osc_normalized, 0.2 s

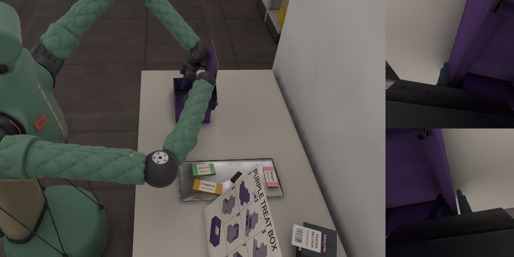R 672 228 37, -37 -6 -93, 17 -99 0, 33. L 639 448 36, -37 -6 -93, 15 -99 0, 9. Base. Camera 727 -914 1103, -1 71 -71, 100 6 5

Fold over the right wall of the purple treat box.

[-0.001, 0.002, 0.000, 0.000, -0.005, 0.002, 0.76, -0.003, 0.002, 0.001, 0.002, 0.007, 0.008, 0.91, 0.000, 0.000, 0.000]
